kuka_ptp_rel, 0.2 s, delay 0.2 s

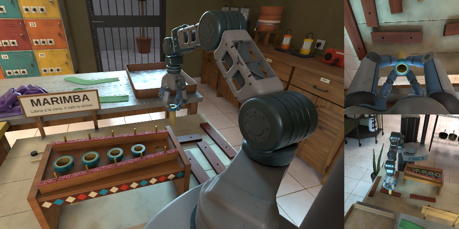R joints 77 -63 48 67 0 65 -35, 575 -289 888, 0 0 -100, 94 34 0, 35, tips 0 -26 156, 27 0 157, 0 27 157, -27 0 157. Torso joints 578. Base. Camera -37 239 1302, 66 -57 -49, -64 -77 2

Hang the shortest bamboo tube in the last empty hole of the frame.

PTP_REL {A1 2.24, A2 -5.60, A3 -7.42, A4 6.16, A5 0.41, A6 1.54, A7 5.00}
GRIP(19.7)
